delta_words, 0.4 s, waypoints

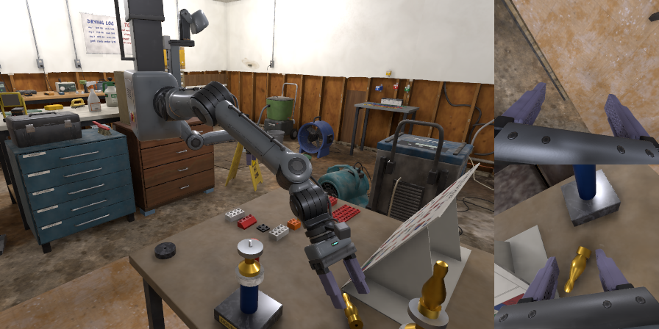R 223 458 475, 38 76 -53, -86 8 -51, 59. L 37 599 1731, 1 100 0, -31 0 -95, 94. Base. Camera 1323, 1 34 94, 100 -1 0

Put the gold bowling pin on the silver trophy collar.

R right 3 down 36 near 5 tipaway 0 L right 0 B500500500
